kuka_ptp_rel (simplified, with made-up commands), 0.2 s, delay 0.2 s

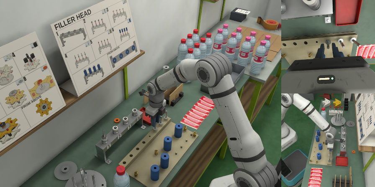R joints 68 33 103 0 44 -16, 257 -497 91, 0 0 -100, -79 -61 0, 25. Torso joints 523. Base. Camera 589 449 1084, -21 -75 -63, -96 27 -1

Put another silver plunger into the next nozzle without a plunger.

PTP_REL {A1 0.00, A2 -0.02, A3 -0.01, A4 0.00, A5 0.05, A6 0.00}
